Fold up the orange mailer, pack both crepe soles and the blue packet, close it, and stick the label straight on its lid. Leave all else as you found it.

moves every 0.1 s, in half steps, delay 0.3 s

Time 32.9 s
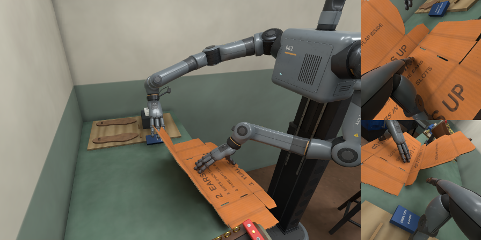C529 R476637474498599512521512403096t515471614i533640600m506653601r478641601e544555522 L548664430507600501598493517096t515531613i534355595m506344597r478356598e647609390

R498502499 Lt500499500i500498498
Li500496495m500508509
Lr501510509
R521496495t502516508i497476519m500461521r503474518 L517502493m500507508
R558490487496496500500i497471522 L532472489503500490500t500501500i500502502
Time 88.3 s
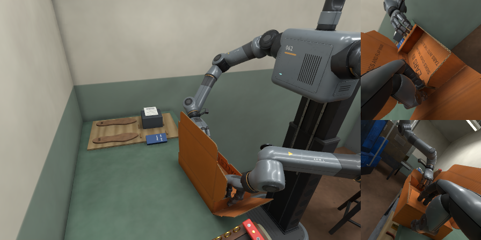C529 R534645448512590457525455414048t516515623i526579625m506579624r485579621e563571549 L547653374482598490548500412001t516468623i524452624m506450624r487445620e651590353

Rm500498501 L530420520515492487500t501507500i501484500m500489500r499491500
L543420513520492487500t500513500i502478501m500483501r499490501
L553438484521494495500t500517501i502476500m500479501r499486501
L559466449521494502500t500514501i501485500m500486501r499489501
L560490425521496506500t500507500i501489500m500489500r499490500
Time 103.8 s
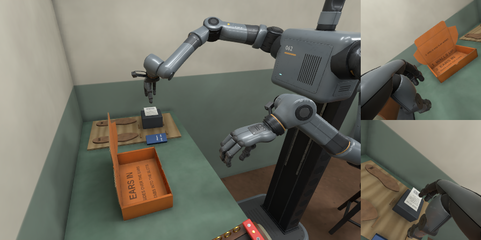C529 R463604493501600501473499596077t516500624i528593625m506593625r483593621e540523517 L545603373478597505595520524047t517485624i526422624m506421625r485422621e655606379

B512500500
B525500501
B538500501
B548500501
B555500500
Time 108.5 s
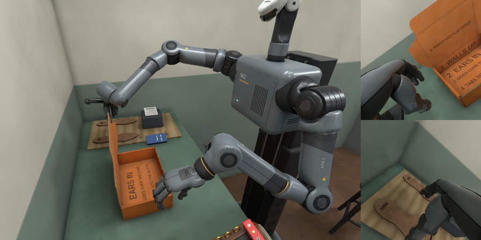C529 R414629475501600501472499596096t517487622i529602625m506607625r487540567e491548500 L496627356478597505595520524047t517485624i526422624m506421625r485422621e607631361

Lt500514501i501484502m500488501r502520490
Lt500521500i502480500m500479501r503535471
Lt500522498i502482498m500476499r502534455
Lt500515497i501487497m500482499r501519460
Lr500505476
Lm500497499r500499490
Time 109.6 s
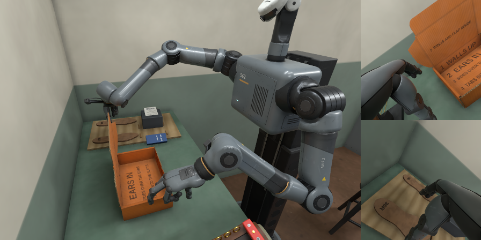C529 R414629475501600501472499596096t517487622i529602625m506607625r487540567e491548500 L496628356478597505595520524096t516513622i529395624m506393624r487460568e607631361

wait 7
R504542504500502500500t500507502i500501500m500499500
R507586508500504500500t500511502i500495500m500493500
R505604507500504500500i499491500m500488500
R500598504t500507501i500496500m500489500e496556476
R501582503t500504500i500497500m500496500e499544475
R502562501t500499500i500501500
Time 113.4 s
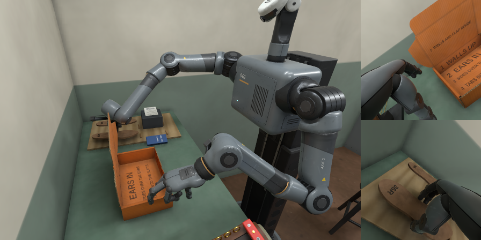C529 R415652477501600501474499597053t517513624i527582625m506583625r486543556e490561495 L496627356478597505595520524096t516513622i529395624m506393624r487460567e607631361

R509402500500490500500e509434536
R518416500500480500500e514432543
R524446501500472500500
R527476500501466498500
R529494501501464498500
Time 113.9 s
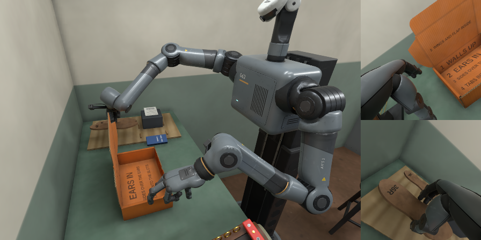C529 R416634477500600501469499595053t517513624i527582625m506583625r486543556e491551501 L496627356478597505595520524096t516513622i529395624m506393624r487460567e607631361

R529500501498464499500
R530500499498464499500
R530498499500464500500
R530498499500464500500
R530500499500464500500
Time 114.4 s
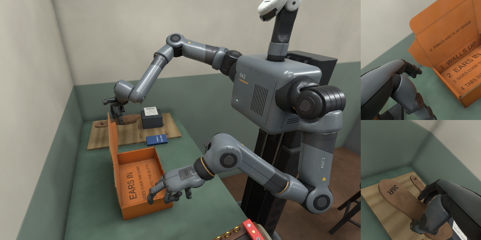C529 R425629477501600501438500578053t517513624i527582625m506583625r486543556e498541517 L496628356478597505595520524096t516513622i529395624m506393624r487460567e607631361

R530500499500464500500e526488538
R530500499498464499500e527488536
R529500496498464499500
R530500495500464500500
R531500487500464500500
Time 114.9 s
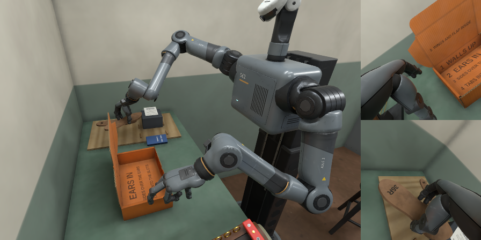C529 R432629476500600501416500555053t517513624i527582625m506583625r486543556e503539526 L496628356478597505595520524096t516513622i529395624m506393624r487460567e607631361

R534500477500464500500
R537502458501464498500
R539504441501466498500t500515498i500495500m500489498
R538504420498470499500e482500478
R536504406498476499500e471496461
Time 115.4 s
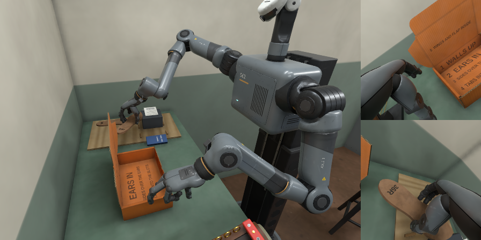C529 R441630472500600501403500523053t517513624i527582625m506583625r486543556e509539534 L496627356478597505595520524096t516513622i529395624m506393624r487460567e607631361

R534504401500480500500e463498448
R532506400500480500500e463502444
R532504400500482500500e463504439
R531504402500482500500e466508438
R531504402498482499500e471506434
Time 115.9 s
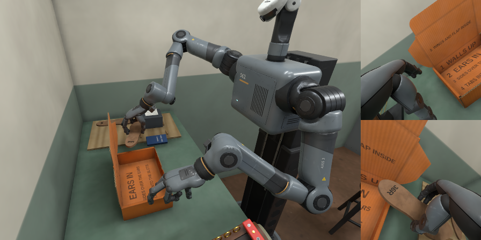C529 R452631446501600501400501495053t516513624i527581625m506583625r486543556e502539523 L496628356478597505595520524096t516513622i529395624m506393624r487460567e607631361

R533506403498482499500e474506431
R534504401499480502500e477510426
R532504400499480502500e480510428
R532504400500482500500e485510423
R530504408498484499500e490510430
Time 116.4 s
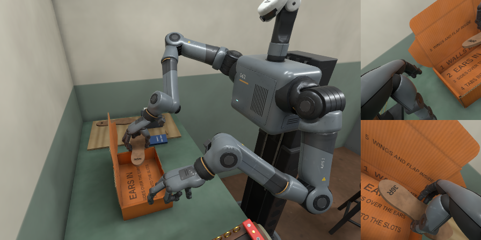C529 R461633419500600501402501478053t516513624i527581625m506583625r486543556e494541504 L496627356478597505595520524096t516513622i529395624m506393624r487460567e607631361

R519502445498490499500
hold
R501498503
hold
hold
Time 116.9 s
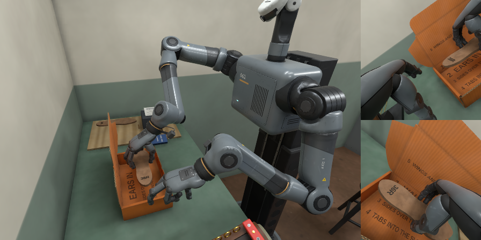C529 R467634400501600501406501467053t516513624i527581625m506583625r486543556e491543490 L496628355478597505595520524096t516513622i529395624m506393624r487460567e607631361

hold
R496544496500498500500
R489588495
R487594496500498500500e493560474
R488580496499498502500e497548474
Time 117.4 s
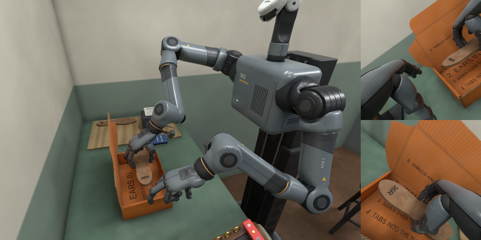C529 R467635400501600500406501467053t516513624i527581625m506583625r486543556e491543490 L496628356478597505595520524096t516513622i529395624m506393624r487460567e607631361

R495564497e499546484
R498550499e499540488
R500526500
hold
hold
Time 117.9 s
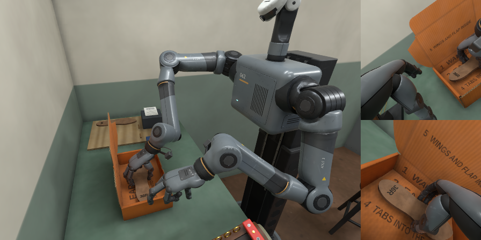C529 R465657399501600501406501465053t516513624i527581625m506583625r486543556e490557484 L496628356478597505595520524096t516513622i529395624m506393624r487460567e607631362

hold
Rt501511499i501497500m500492498
R499504502t500504500i500499500m500497500
Rt500499500i500501500m500501500
R501502503t500499500i500502500m500501500
Rt500498500i500502500m500502500
Rt500498500i500503500m500502500
R500500500t500494500i501505500m500506500r500499502
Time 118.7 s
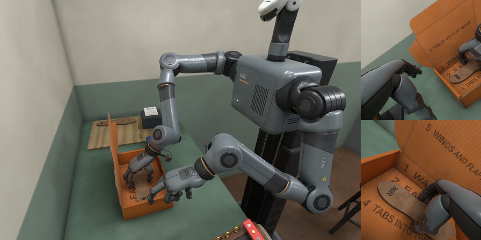C529 R464659399500600500406500465056t516511624i527582625m506583624r486543556e490560484 L496627356478597505595520524096t516513622i529395624m506393624r487460567e607631361

R502492501t500488500i501510500m500512500r500499505
R506456501t501488500i501508500m500513500r500499505
R512418504t501494500m500505500r500499505e501442521
R510400512t501500500i500501500m500499500r500499505e504430527
R507404521501504498500r500499505e509430531
R495430551503512499500m500498500
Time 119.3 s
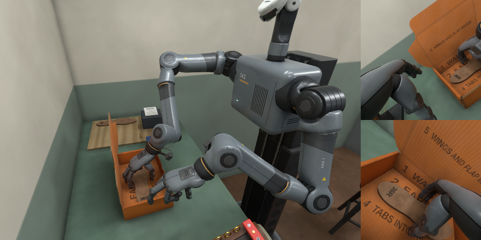C529 R465655399500600500406500465077t516500624i528592625m506595624r487542560e490557485 L496628356478597505595520524096t516513622i529395624m506393624r487460567e607631361

R479456577503518499500
R470478592500520500500m500499500
R469490598500520500500e518486572
R468494600501522498500e521486569
R468492596500522500500e524492568
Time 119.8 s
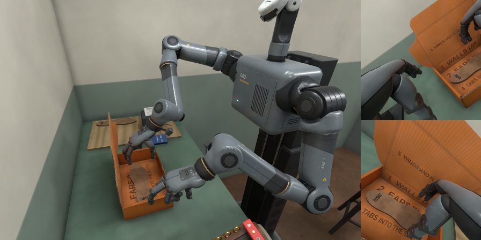C529 R463633412500600501403500474077t517500624i528593625m506594624r487541566e493541502 L496628355478597505595520524096t516513622i529395624m506393624r487460567e607631361

R470494597502522501500e527492563
R469494598503522499500e529494562
R467494597500524500500e530494555
R466494595500524500500
R462494593500526500500
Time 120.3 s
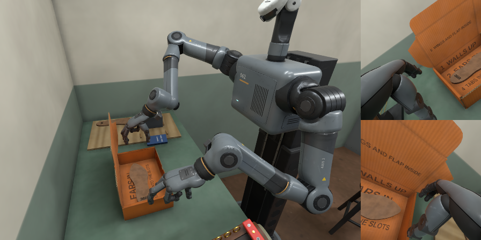C529 R454631439500600501400500495077t517500624i528593625m506593624r487541566e500539520 L496628356478597505595520524096t516513622i529395624m506393624r487460567e607631361

R459496591502532501500
R455496585502534501500
R453498580501534498500e509498509
R455498572500536500500e504496502
R454498564502536501500e497500496
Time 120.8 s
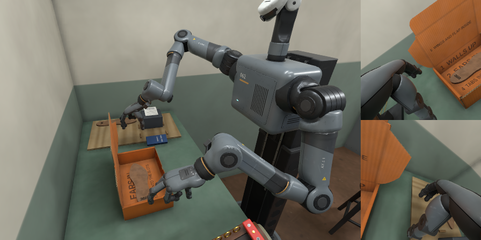C529 R445630463500600500402500518077t517500624i528593625m506593624r487541566e506539530 L496627356478597505595520524096t516513622i529395624m506393624r487460567e607631361

R455498563502536501500e493502492
R454498560502536501500e490502488
R454500560500536500500e488506487
R456500561500536500500e487504485
R456500561502534501500
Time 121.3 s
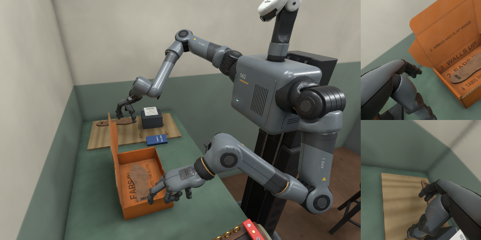C529 R432629482501600501413500550077t517500624i528593625m506593624r487541566e507539531 L496627356478597505595520524096t516513622i529395624m506393624r487460567e607631361

R454498560502534501500
R456500561500536500500
R456500561502536501500
R456500561502536501500
R454498560502536501500
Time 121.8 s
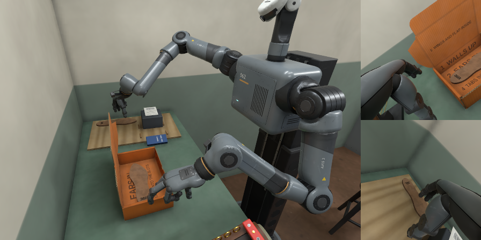C529 R420629499501600501435500576077t517500624i528593625m506593624r487541566e503541527 L496628356478597505595520524096t516513622i529395624m506393624r487460567e607631361

R455498563502536501500
R458500557501532503500e472530453
R474500534501520503500e481520466
hold
R501498503
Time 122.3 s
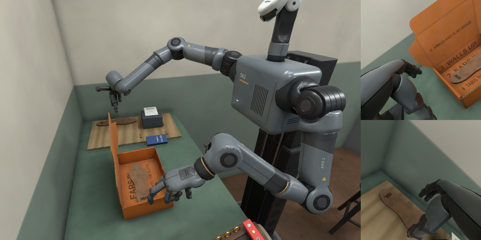C529 R406629518501600501468500595077t517500624i528593625m506593624r487541566e496549516 L496628356478597505595520524096t516513622i529395624m506393624r487460567e607631361

hold
hold
R500500500
R498522499
R498562499
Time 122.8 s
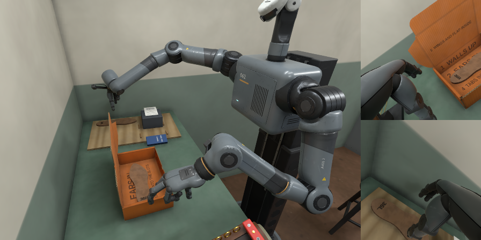C529 R404629521500600501474499597077t517500624i528593625m506593624r487541566e495550514 L496627356478597505595520524096t516513622i529395624m506393624r487460567e607631361

R498592499
R497600501
R497592501500498500500
R500572500
R503546499500500500500
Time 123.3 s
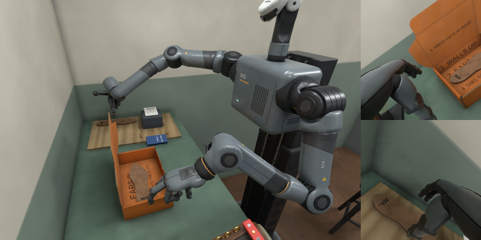C529 R403644521501600501474499597077t517500624i528593625m506593624r487541566e493562510 L496627356478597505595520524096t516513622i529395624m506393624r487460567e607631361

R503518499
R501508498
R500508500
hold
Rt500505500i500495500m500494501
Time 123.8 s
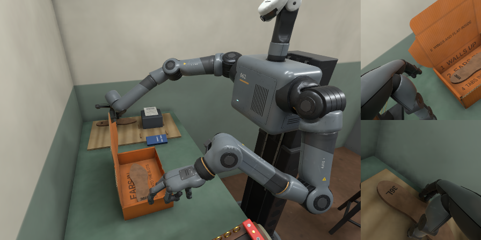C529 R403657521501600501473499596077t517500624i528593625m506594624r487541566e493571505 L497627356478597505595521524096t516513622i529395624m506393624r487460567e607631361

Rt500511500i499490500m500489501
Rt500512500i499489500m500488501
Rt500512500i499489500m500488500
Rt500511500i500495500m500489500
Ri500501500m500495500
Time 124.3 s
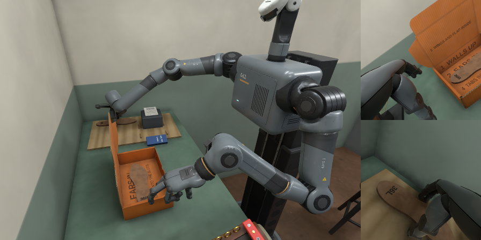C529 R403657521501600502473499596071t517503624i527588625m506591625r487541566e493570505 L496627356478597505595521524096t516513622i529395624m506393624r487460567e607631361

Rt501502500i500499500m500499500
Rt501507500i500495499m500497499r500500499
Rt501513499i499492499m500494499r500500497
Rt501514499m500493499
Rt501516499i499493500m500492499r500500497
Ri499492500m500492499r500500497
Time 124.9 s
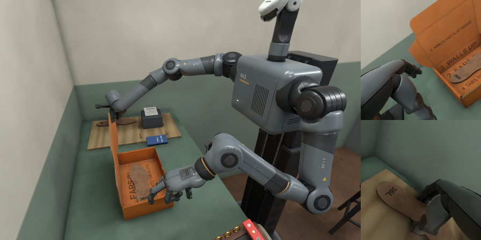C529 R403657521501600501473499596055t516509624i527579624m506582624r487541565e493570505 L496627356478597505595521524096t516513622i529395624m506393624r487460567e607631361

Rm500492499
Rr500500497
R500504500
R500494500r500501497e500484500
R500482500
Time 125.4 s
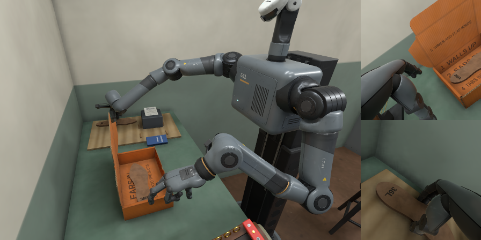C529 R403657520501600501473499596053t516510624i526579625m506581625r487541561e493570505 L497627356478597505595521524096t516513622i529395624m506393624r487460567e607631361

R500466500
R503468499t502516499r500501498
R503482499
hold
hold
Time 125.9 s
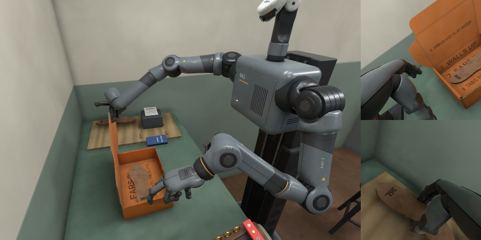C529 R403652520501600501473499596053t516510624i526578625m506581625r487542558e492566507 L496628356478597505595520524096t516513622i529395624m506393624r487460567e607631361

hold
R500452500
R503408499500498500500
R513398488500490500500
R524416474500482500500e524424546
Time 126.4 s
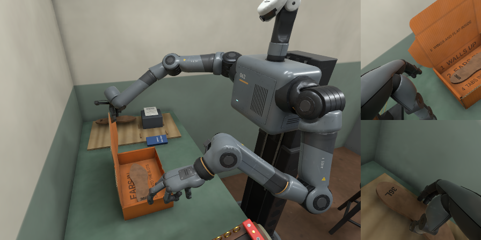C529 R403648520501600501473499596053t517511624i526579625m506581625r486543556e493562509 L496628356478597505595520524096t516513622i529395624m506393624r487460567e607631361

R532446462498472499500
R538476454498466499500
R543494450500464500500
R543498450500462500500
R543500450498464499500
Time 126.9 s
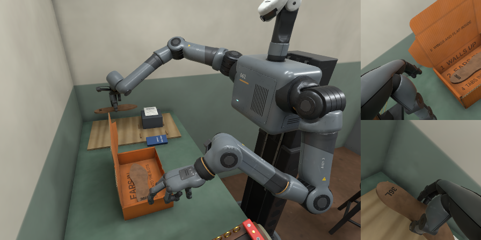C529 R410629513501600501454499589053t517511624i526579625m506581625r486543556e500544522 L496628356478597505595520524096t516513622i529395624m506393624r487460567e607631361

R545500451499464497500t500516498e522486527
R543500450499462497500e523484525
R542500452498464499500e523488525
R542500452500464500500e521492521
R542498452500464500500e521494521
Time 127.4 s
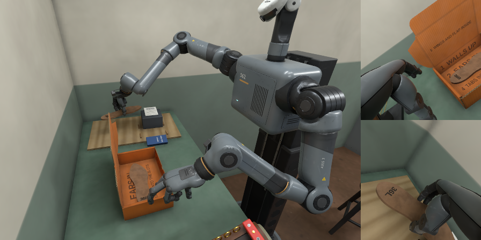C529 R421629500501600501428500570053t516511624i526579625m506581625r486543556e505541530 L496628356478597505595520524096t516513622i529395624m506393624r487460567e607631361

R543500450498464499500e518494518
R545500446498464499500
R544500439500464500500
R546500431500464500500
R546502422499464497500
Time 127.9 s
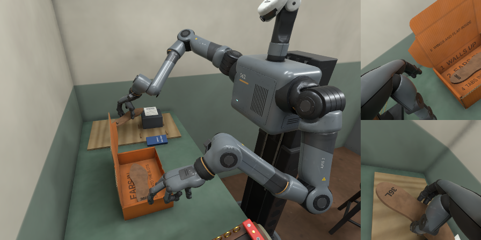C529 R434629485500600501407500538053t516511624i526579625m506581625r486543556e511538536 L496628356478597505595520524096t516513622i529395624m506393624r487460567e607631361

R544504412499466497500
R541504404500472500500e472496466
R538506403500478500500e466494456
R534504401500480500500e462500450
R532504400498480499500e462504445
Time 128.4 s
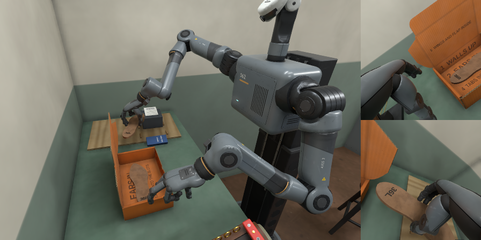C529 R446630463501600501400501507053t516511624i526579625m506581625r486543556e508538533 L496627356478597505595520524096t516513622i529395624m506393624r487460567e607631361

R534506401498482499500t502515499i500492499e463504439
R534504401500482500500e466504434
R534504401500482500500e470506436
R532504400499482502500e472508430
R534506401500482500500e476510428
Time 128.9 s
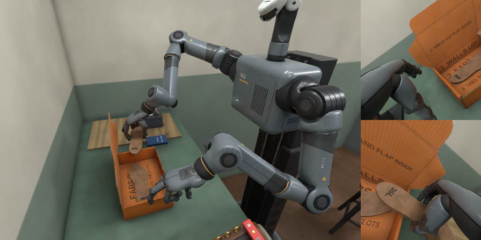C529 R455632438501600501401501490053t516511624i526579625m506581625r486543556e500539520 L496628356478597505595520524096t516513622i529395624m506393624r487460567e607631361

R532504400498480499500e481510426
R534504401498480499500e486510426
R530502408500482500500e489512428
R520502443e494510459
Re498504490
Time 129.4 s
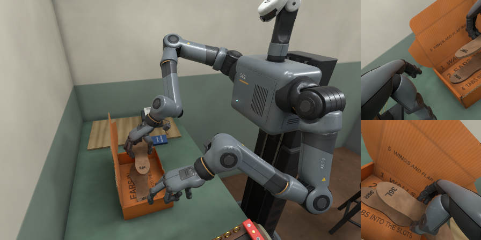C529 R465634408501600501404501470053t516511624i526578625m506581625r486543556e492542496 L496628356478597505595520524096t516513622i529395624m506393624r487460567e607631361

R501500503497500501500
hold
hold
R489540495
R482580491e492550471
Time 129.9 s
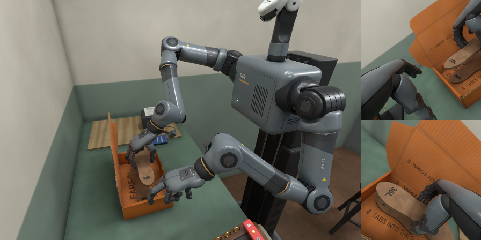C529 R468634401500600501406501466053t516511624i526578625m506581625r486543556e491543490 L496628356478597505595520524096t516513622i529395624m506393624r487460567e607631361

R483586494e494550472
R487570496e496548480
R493558501e498540486
R497544501
R500524500
